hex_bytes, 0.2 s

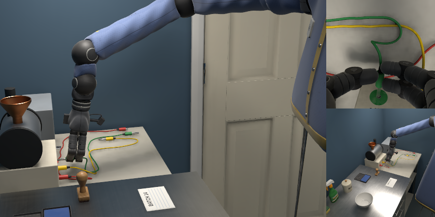R -308 661 1519, -19 98 -5, 24 0 -97, 3, tips 0 -15 160, 15 9 160, -15 13 162. Base. Camera 710, 0 31 95, 100 1 0

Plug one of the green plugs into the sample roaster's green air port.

7D1806801800800800FFF800800800800800800800800800800800800
